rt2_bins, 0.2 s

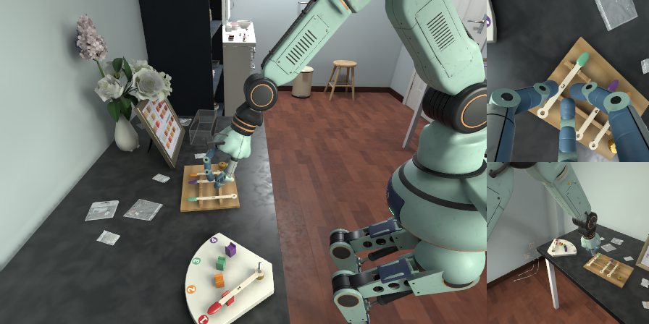R 538 186 829, 40 18 -90, 50 -87 5, 13, tips 0 -21 147, 10 5 147, -10 5 147. Base. Camera 348 760 1256, 17 -83 -53, -98 -21 1

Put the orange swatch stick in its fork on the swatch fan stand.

0 144 93 125 122 135 114 232 128 128 128 128 128 128 128 128 128 128 128 128
